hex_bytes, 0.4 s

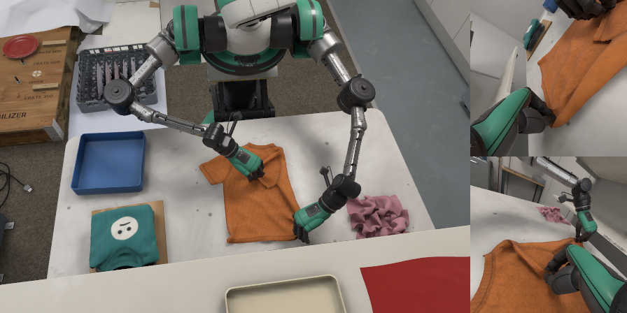R 90 1065 617, 25 96 12, 81 -14 -57, 0, tips 13 46 121, 17 58 126, 4 56 125, -13 49 122, -28 52 109. L 233 1075 395, 5 96 -29, 97 2 23, 0, tips 14 -49 123, 21 -48 125, 5 -48 125, -13 -47 122, -27 -49 110. Base. Camera 1093, 1 85 53, 100 -2 0

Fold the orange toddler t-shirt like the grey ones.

800800800800800800FFF8008008008008008008008008008008008008008008007CC83B7737837EA83FFF9800800800800800800800800800800800800800800800800800800
